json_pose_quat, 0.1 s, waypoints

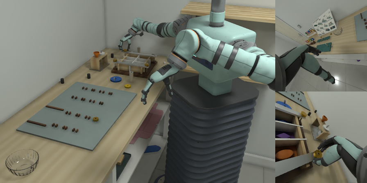R 133 -801 89, 5 3 -100, 99 -11 4, 31, tips 13 17 105, 20 61 105, 6 60 105. L 485 314 361, 0 0 -100, -100 0 0, 81, tips 13 10 103, 18 -89 104, 3 -90 105. Base. Camera 898 1032 828, -38 -79 -48, -91 42 2
{"right": {"position": [0.133, -0.801, 0.089], "rotation": [0.006, 0.745, 0.667, 0.026], "gripper": 0.031, "thumb": [0.013, 0.017, 0.105], "index": [0.020, 0.061, 0.105], "middle": [0.006, 0.060, 0.105]}, "left": {"position": [0.485, 0.314, 0.361], "rotation": [0.001, 0.707, -0.707, -0.001], "gripper": 0.081, "thumb": [0.013, 0.010, 0.103], "index": [0.018, -0.089, 0.104], "middle": [0.003, -0.090, 0.105]}, "base": [0.000, 0.000, 0.000]}

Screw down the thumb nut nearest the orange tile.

{"right": {"position": [0.132, -0.801, 0.089], "rotation": [0.004, 0.744, 0.667, 0.025], "thumb": [0.012, 0.017, 0.105]}, "left": {"position": [0.484, 0.315, 0.361], "rotation": [0.001, 0.707, -0.707, 0.000]}, "base": [-0.001, -0.001, 0.000]}
